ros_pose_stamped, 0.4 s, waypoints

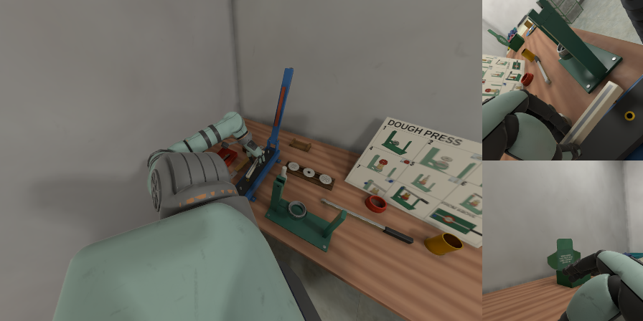R 428 -347 193, 65 60 -47, 76 -48 43, 81, tips 13 -10 103, 18 89 104, 3 90 105. L 252 497 109, 3 2 -100, -60 80 -1, 9, tips 13 -29 104, 17 -50 105, 3 -50 105. Base. Head 68 46. Camera 56 75 644, 20 64 -74, 93 -37 -7
right_pose: {position: {x: 0.4278, y: -0.3475, z: 0.1932}, orientation: {x: -0.692, y: -0.505, z: -0.512, w: 0.063}}
right_gripper: {position: 0.0806}
right_thumb: {thumb_x: 0.0126, thumb_y: -0.0103, thumb_z: 0.1033}
right_index: {index_x: 0.0178, index_y: 0.0890, index_z: 0.1043}
right_middle: {middle_x: 0.0034, middle_y: 0.0896, middle_z: 0.1053}
left_pose: {position: {x: 0.2525, y: 0.4973, z: 0.1086}, orientation: {x: -0.314, y: 0.949, z: 0.003, w: 0.017}}
left_gripper: {position: 0.0087}
left_thumb: {thumb_x: 0.0132, thumb_y: -0.0287, thumb_z: 0.1044}
left_index: {index_x: 0.0169, index_y: -0.0502, index_z: 0.1048}
left_middle: {middle_x: 0.0032, middle_y: -0.0498, middle_z: 0.1054}
base: {forward: 0.0000, left: 0.0000, turn_left: 0.000}
head: {pan: 1.194, tilt: 0.808}

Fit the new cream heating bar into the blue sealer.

right_pose: {position: {x: 0.4288, y: -0.3474, z: 0.1928}, orientation: {x: -0.693, y: -0.505, z: -0.511, w: 0.063}}
left_pose: {position: {x: 0.2529, y: 0.4984, z: 0.1005}, orientation: {x: -0.297, y: 0.955, z: 0.005, w: 0.015}}
left_gripper: {position: 0.0000}
left_thumb: {thumb_x: 0.0137, thumb_y: -0.0447, thumb_z: 0.0984}
left_index: {index_x: 0.0167, index_y: -0.0403, index_z: 0.1011}
left_middle: {middle_x: 0.0037, middle_y: -0.0431, middle_z: 0.1025}
base: {forward: 0.0000, left: -0.0001, turn_left: 0.000}
head: {pan: 1.192, tilt: 0.808}
